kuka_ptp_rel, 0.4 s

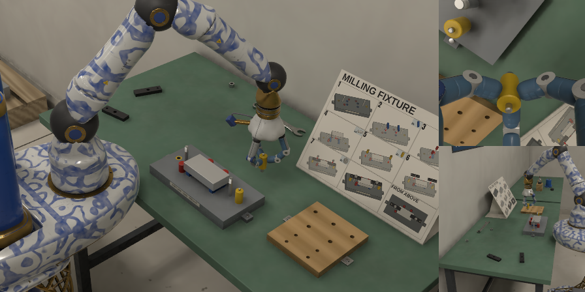R joints 31 30 -2 102 1 48 -41, 454 -248 120, 1 -1 -100, 99 15 0, 16, tips 0 -19 131, 13 7 132, -13 7 132. Torso joints 575. Base. Camera -596 -1168 1196, 56 58 -60, 74 -67 4

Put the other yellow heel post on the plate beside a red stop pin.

PTP_REL {A1 -9.58, A2 -6.68, A3 3.54, A4 11.28, A5 -2.15, A6 -4.43, A7 5.37}
GRIP(0.7)
